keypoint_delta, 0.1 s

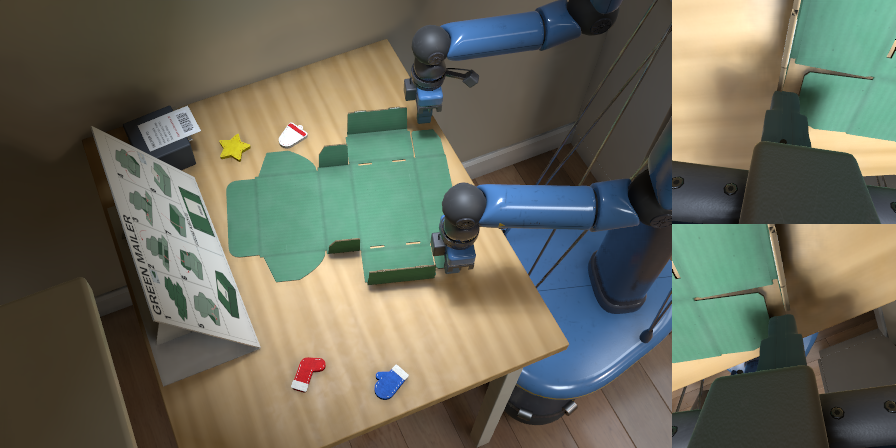R 148 1427 1107, 0 100 0, -10 0 99, 0. L 183 1428 743, 0 100 0, -10 0 99, 0. Base. Camera 1468, -3 86 51, 100 3 0

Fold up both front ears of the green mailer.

R499517510500501500500501500 L501516490499501500499501500 B500500500
